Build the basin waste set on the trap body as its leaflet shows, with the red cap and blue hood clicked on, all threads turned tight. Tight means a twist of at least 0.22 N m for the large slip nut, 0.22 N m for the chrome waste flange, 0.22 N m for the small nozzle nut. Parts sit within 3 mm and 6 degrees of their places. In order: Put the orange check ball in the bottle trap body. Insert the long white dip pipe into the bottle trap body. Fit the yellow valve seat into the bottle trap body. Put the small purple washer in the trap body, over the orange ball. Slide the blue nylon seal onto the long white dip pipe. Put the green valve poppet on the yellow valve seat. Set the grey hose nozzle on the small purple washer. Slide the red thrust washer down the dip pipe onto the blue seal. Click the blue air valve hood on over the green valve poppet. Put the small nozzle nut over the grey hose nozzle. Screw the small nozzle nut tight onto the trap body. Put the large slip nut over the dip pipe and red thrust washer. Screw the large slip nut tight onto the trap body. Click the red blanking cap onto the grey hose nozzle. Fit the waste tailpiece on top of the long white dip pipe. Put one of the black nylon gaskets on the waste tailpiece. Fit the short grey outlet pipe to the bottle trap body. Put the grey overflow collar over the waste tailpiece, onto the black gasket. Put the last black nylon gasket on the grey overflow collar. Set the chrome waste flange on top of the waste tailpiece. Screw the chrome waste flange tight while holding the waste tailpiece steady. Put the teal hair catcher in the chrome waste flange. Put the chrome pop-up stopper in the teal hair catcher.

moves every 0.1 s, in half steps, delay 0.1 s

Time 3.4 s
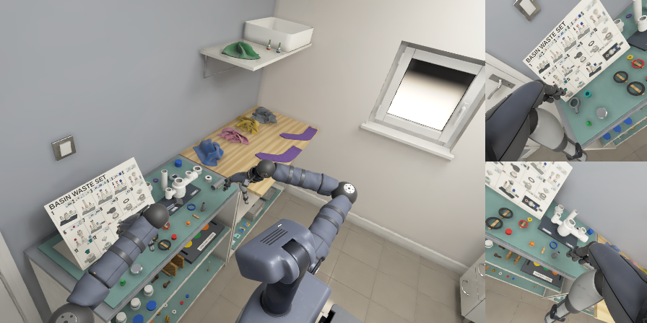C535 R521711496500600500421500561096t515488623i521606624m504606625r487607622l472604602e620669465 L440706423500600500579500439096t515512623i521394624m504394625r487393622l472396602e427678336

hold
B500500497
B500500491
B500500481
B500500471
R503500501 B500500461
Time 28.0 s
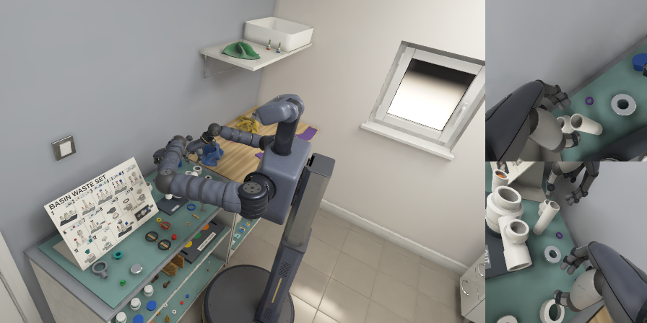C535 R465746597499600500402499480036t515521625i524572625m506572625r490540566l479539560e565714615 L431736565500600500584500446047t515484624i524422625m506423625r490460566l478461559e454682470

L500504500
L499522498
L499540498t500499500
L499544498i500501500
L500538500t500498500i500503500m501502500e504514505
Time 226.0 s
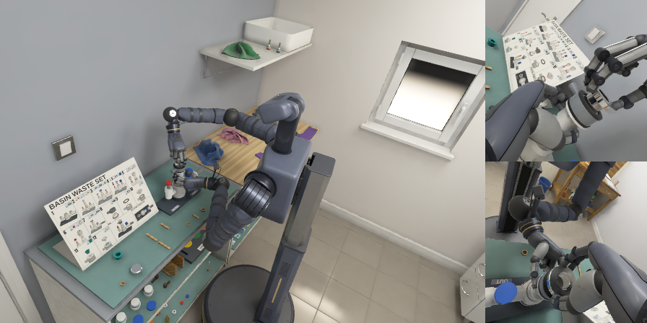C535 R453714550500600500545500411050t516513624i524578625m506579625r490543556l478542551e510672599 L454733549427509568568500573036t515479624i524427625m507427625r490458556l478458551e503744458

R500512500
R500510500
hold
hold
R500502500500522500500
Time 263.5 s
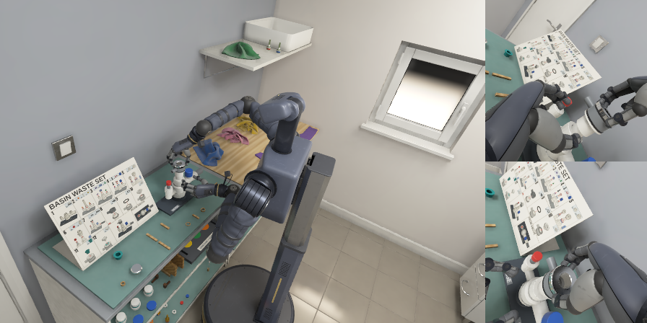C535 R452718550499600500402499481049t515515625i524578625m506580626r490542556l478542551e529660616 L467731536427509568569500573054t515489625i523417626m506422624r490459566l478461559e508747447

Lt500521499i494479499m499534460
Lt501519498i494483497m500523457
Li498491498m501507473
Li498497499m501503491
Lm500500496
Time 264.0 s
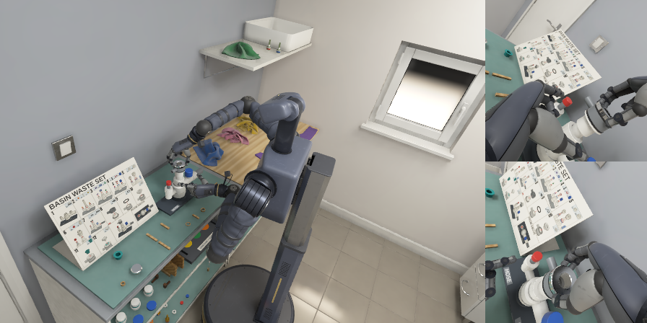C535 R452718550499600500402499481049t515515625i524578625m506580626r490542556l478542551e529660616 L467731536427509568569500573071t515512623i517394624m506456577r490459566l478461559e508747447

hold
Rt500516497i499492499m500492498 L494502492497502499500t499487501i499508501
Rt499500500i500499500m500499500 L483504477493504499500t499484500i499512502
R500500500500502500500t500499500i500502500m500501500 L469508457488508497500t500486498i500512501
Rt500498500i500503500m500503500 L456512441480512494500t500490492i500513492e462484421
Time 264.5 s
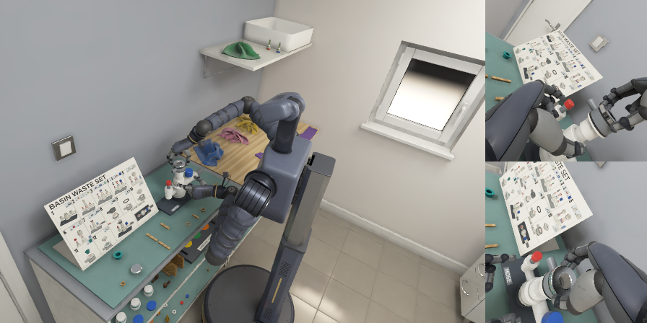C535 R452718550499600500402499482052t515512625i524579625m506581626r490542556l478542551e529660616 L464732531430513570571503570051t515497623i515406626m506456574r490459566l478461559e506746440

R499500498500502500500t500498500i500504500m500504500 L443516429472516491500t501488485i500511489e448470401
R499500498500504500500t500492500i500508500m500508500r500499502l500499501 L430518420462520489500t501491488i501510487e443454385
R500490500r500497503l500500503 L426520415457524487500t500497499i500504498m500501499r500500499l501500500e440434378
R502472499t500495500m500502500r500498506l500499504 L427518417455526488500t501500498i500502494m500501500r500501500e437418381
R509454505t500499500r500499504l501497504 L429516418452528487500t500499497e441404391
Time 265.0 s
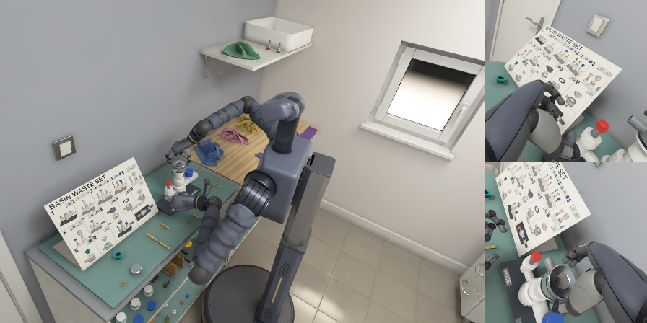C535 R452715550499600500401499484068t515505625i524587625m506589626r490540559l478541554e529658616 L446738510447545572584516551033t516486613i515420614m506457574r490460566l479461559e490731409

R523448516t500501500r500500503l501498504 L430516420449528486500t499499496i500501494e449394402
R543450531r500500502l500499504 L433516421449528486500t499500497e459388415
R566458549r500500502 L435516420449528484500t500500499e469390428
R586470562499498498500r500500502l500500502 L435514420449528484500e478398442
R595480569r500500502 L437516421449528486500e485412456
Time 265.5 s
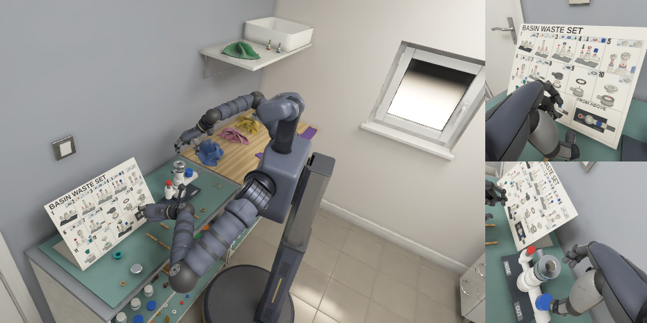C535 R466703560499600500401499483067t515506625i524588625m506587626r490540564l478539559e546654623 L429744487474581552596520517031t516485608i516421608m506457574r490460566l479461559e481702387

R599492571501498497500r500500502 L438518418451526485500e489426470
R599500571501496497500 L437520415451526485500
R592508566 L437522415454526486500
R581514557 L441526415459524488500
R563520546501498497500 L446530421465520490500
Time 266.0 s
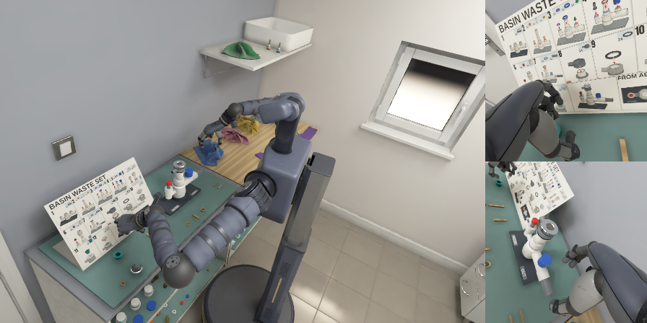C535 R491704578499600500402499481067t515506625i524588625m506587626r490540566l478539560e581661629 L413751463494599516599508487031t516485608i516421608m506457574r490460566l479461559e479688382

R543526531 L457534434472516491500
R523524516 L470538454480512494500
R508512507 L483540477488506499500
R501504502500500500500 L494532492496502500500
hold
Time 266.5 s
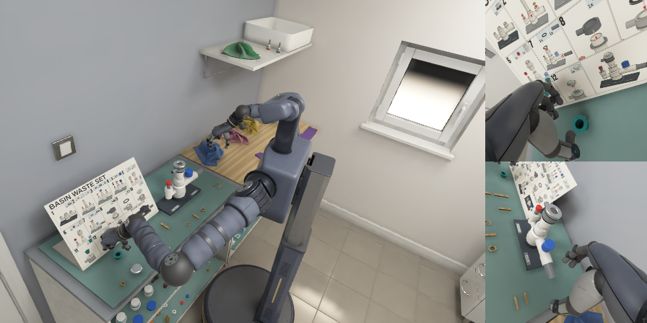C535 R497708583500600500402500480067t515506625i524588625m506587626r490540566l478539560e591664628 L406761451500600501597500477031t516485608i516421608m506457574r490460566l479461559e477689384

hold
L501500502
hold
Re498510501 L500512500e500514500
L502532499e499518503
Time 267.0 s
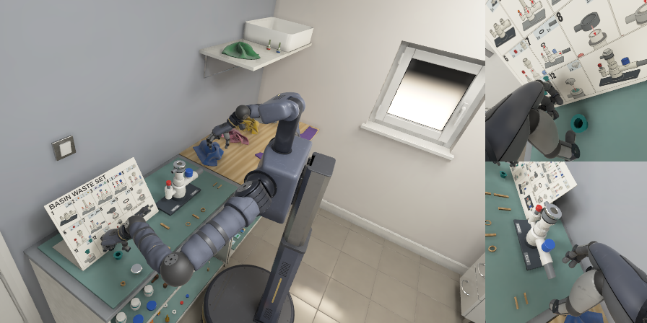C535 R497708582500600500402500480067t515506625i524588625m506587626r490540566l478539560e591665628 L406762451500600501597500477031t516485608i516421608m506457574r490460566l479461559e477690384

L502544499t500499499i500501499e499522507
L500542500498500501500e498518510
L502534499t500499500i500502500
L500522500t500496499i500504499m500500498r500499498l500500499
L500512500t501493499i501507500m500499500r500499500l500500501
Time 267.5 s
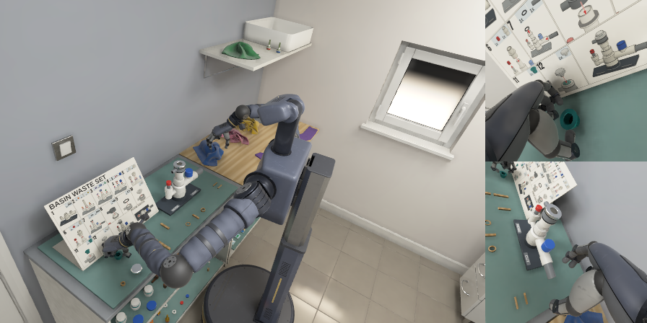C535 R497708582500600500402500480067t515506625i524588625m506587626r490540566l478539560e590665628 L406772451500600500597500477028t516483607i516424607m506457574r490460566l479461559e477694386

L500504500500498500500t501487499i501512500
Lt501490500i501511501r500500501
L500500500500500500500t501493500i501504500
L500502500500502500500t500504499i501502498l500500499
Lt500502498i501504497m501500497r500500497l500500497
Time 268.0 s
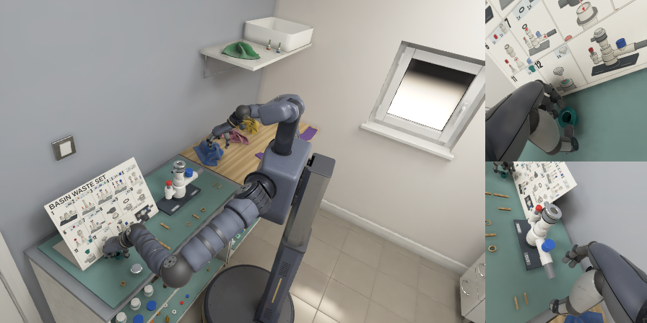C535 R497708582500600500402500480067t515506625i524588625m506587626r490540566l478539560e590665628 L406772451500600500597500478018t517476607i517430608m506456574r490460566l479461560e477695386

hold
Lt500497499m500500497r500500497l501500497
Li500503500m500500497r500500497l501499498
L502494499m500500497l501499498
L499484498m500500497r500500497l500500498
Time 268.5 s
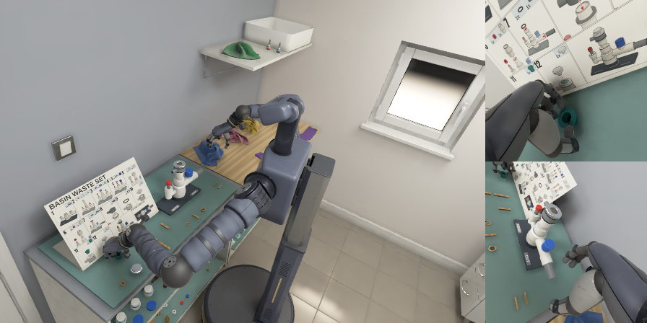C535 R497708582500600500402500480067t515506625i524588625m506587626r490540566l478539560e590665628 L406772451500600500597500477018t517477606i517431608m506456570r490460562l479460556e476695386

L498472501m500500497r500500497l500500498
L501462502
L508450512i501505498m500500497r500499498l500499498
L513438525
L521430545
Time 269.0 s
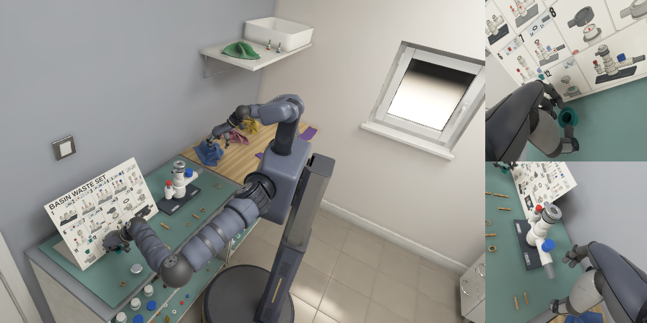C535 R497708582500600500402500480067t515506625i524588625m506587626r490540566l478539560e590665628 L407760454499600500597501477018t517477606i517431608m506456565r490459558l479459553e477691384

L531426567r499499499
L538426584500502500500
L542430591499506498500
L546436596499508498500e459504550
L547438597500510500500
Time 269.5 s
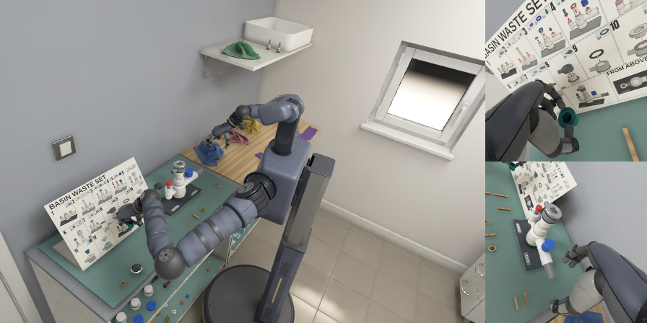C535 R497708582500600500402500480067t515506625i524588625m506587626r490540566l478539560e590665628 L418741476500600500597500474018t517477606i517431608m506456564r490458557l478459552e469691393

L548442599500512500500
L548444601499514498500
L547446604500514500500
L547448604500514500500e456494592
L549450603500516500500
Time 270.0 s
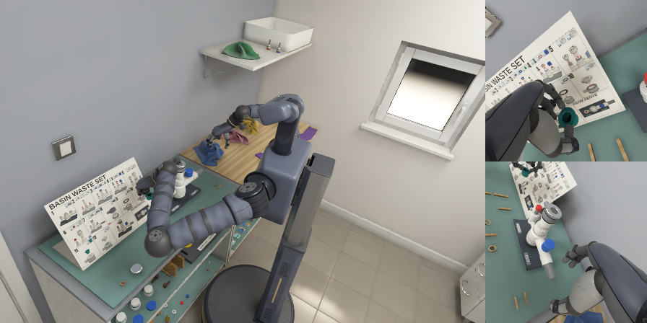C535 R497708582500600500402500480067t515506625i524588625m506587626r490540566l478539560e590665628 L430725504500600500593500462018t517477606i517431608m506456564r490458557l478459552e457693415

L549452603500516500500
L550454605500514500500
L550456605500512500500
L549460603502512499500e489476606
L547464597502512499500
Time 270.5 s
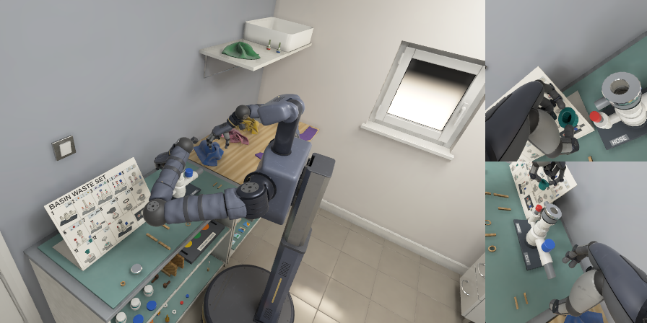C535 R497708583500600500402500480067t515506625i524588625m506587626r490540566l478539560e590665628 L444713533500600500587500451018t517477606i517431608m506456564r490458557l478459552e450689444

L541472585500510500500
L534484570500506500500
L524498548
L514512526502502499500
L506516513
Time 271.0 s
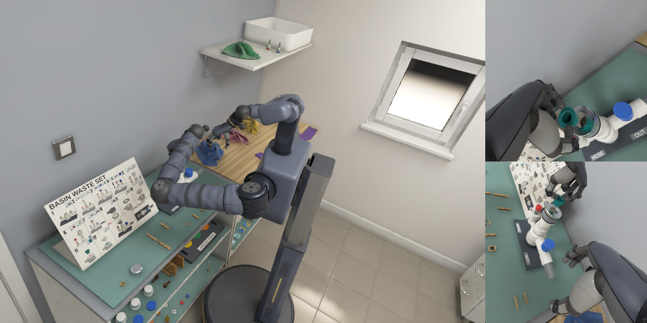C535 R497708583500600500402500480067t515506625i524588625m506587626r490540566l478539560e590665628 L452710549500600500584500446018t517477606i517431608m506456564r490458557l478459552e452686461

hold
hold
hold
L501506497
L500512496
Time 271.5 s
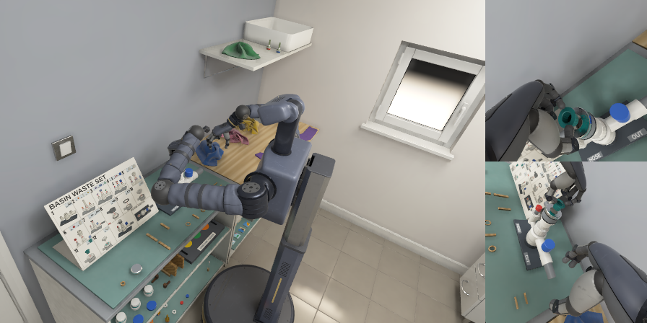C535 R497708583500600500402500480067t515506625i524588625m506587626r490540566l478539560e590665628 L452712550500600500584500446018t517477606i517431608m506456564r490458557l478459552e452687461

L498512496
L499510498
L500512500
L500512500
L500508500
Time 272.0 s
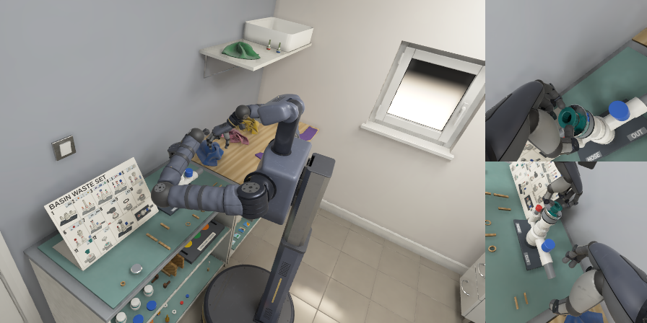C535 R497708583500600500402500480067t515506625i524588625m506587626r490540566l478539560e590665628 L452715550500600500584500446018t517477606i517431608m506456564r490458557l478459552e452689460

hold
hold
hold
L500508500
L500516500
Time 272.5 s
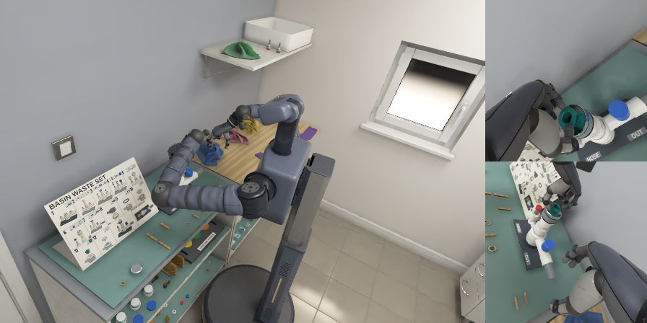C535 R497708583500600500402500480067t515506625i524588625m506587626r490540566l478539560e590665628 L452716550500600500584500446018t517477606i517431608m506456564r490458557l478459552e453690460

L499516498
L499512498t499499500i501504499
Li500501500
L500502500498502501500t500501500i500499500
L500500500498504501500t500503500i500497500
